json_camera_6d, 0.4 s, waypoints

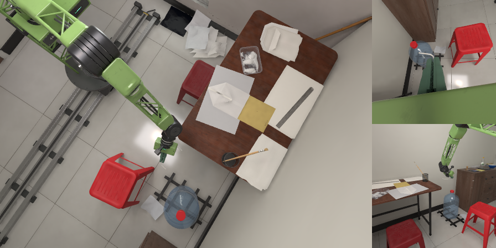R -131 206 1138, -24 81 53, -95 -31 5, 2. Base. Camera 1992, -1 -14 -99
{"arm": {"position": [-0.131, 0.206, 1.138], "rotation": [-0.212, 0.494, -0.843, -0.948, -0.315, 0.053], "gripper": 0.002}, "base": [0.000, 0.000, 0.000]}

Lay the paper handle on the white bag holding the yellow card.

{"arm": {"position": [-0.131, 0.206, 1.137], "rotation": [-0.212, 0.494, -0.843, -0.948, -0.314, 0.054], "gripper": 0.000}, "base": [-0.005, 0.038, 0.161]}
